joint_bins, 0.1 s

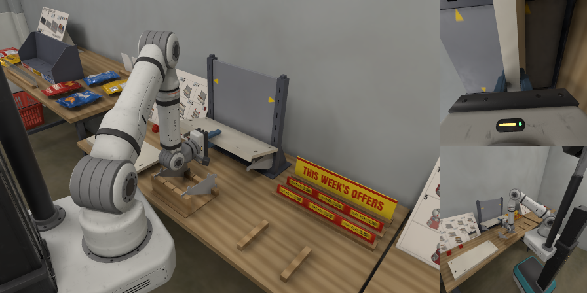R joints -44 57 128 31 -92 92, 542 302 175, 97 22 -3, -3 -1 -100, 24. Torso joints 515. Base. Camera -27 -592 810, 46 71 -54, 84 -54 0

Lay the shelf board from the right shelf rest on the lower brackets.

128 130 127 128 127 129 26 128 128 128 128
